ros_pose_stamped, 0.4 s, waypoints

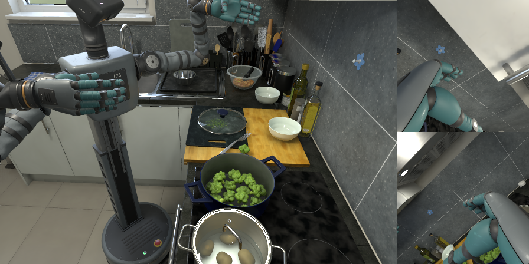R 393 -116 494, -8 99 -12, 99 9 10, 96, tips 15 -12 123, 21 106 124, 4 106 125, -13 107 122, -28 104 102. L 366 379 585, 89 -45 -3, -45 -89 6, 96, tips 15 12 123, 21 -106 124, 4 -106 125, -13 -107 122, -28 -104 102. Camera 918 -301 722, -60 54 -59, 67 75 0
right_pose: {position: {x: 0.3931, y: -0.1162, z: 0.4940}, orientation: {x: -0.478, y: -0.574, z: -0.477, w: 0.463}}
right_gripper: {position: 0.0960}
right_thumb: {thumb_x: 0.0149, thumb_y: -0.0120, thumb_z: 0.1231}
right_index: {index_x: 0.0211, index_y: 0.1056, index_z: 0.1242}
right_middle: {middle_x: 0.0039, middle_y: 0.1063, middle_z: 0.1253}
right_ring: {ring_x: -0.0125, ring_y: 0.1067, ring_z: 0.1216}
right_little: {little_x: -0.0281, little_y: 0.1043, little_z: 0.1022}
left_pose: {position: {x: 0.3656, y: 0.3787, z: 0.5850}, orientation: {x: 0.703, y: -0.147, z: 0.671, w: 0.181}}
left_gripper: {position: 0.0960}
left_thumb: {thumb_x: 0.0150, thumb_y: 0.0119, thumb_z: 0.1231}
left_index: {index_x: 0.0211, index_y: -0.1056, index_z: 0.1243}
left_middle: {middle_x: 0.0040, middle_y: -0.1061, middle_z: 0.1253}
left_ring: {ring_x: -0.0126, ring_y: -0.1068, ring_z: 0.1215}
left_little: {little_x: -0.0281, little_y: -0.1043, little_z: 0.1023}

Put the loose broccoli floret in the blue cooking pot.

right_pose: {position: {x: 0.3930, y: -0.1161, z: 0.4944}, orientation: {x: -0.478, y: -0.574, z: -0.477, w: 0.463}}
left_pose: {position: {x: 0.3766, y: 0.3924, z: 0.5267}, orientation: {x: 0.740, y: -0.157, z: 0.632, w: 0.168}}
left_gripper: {position: 0.0866}
left_thumb: {thumb_x: 0.0152, thumb_y: 0.0008, thumb_z: 0.1255}
left_index: {index_x: 0.0210, index_y: -0.0971, index_z: 0.1258}
left_middle: {middle_x: 0.0040, middle_y: -0.0986, middle_z: 0.1253}
left_ring: {ring_x: -0.0125, ring_y: -0.0988, ring_z: 0.1216}
left_little: {little_x: -0.0282, little_y: -0.1001, little_z: 0.1050}
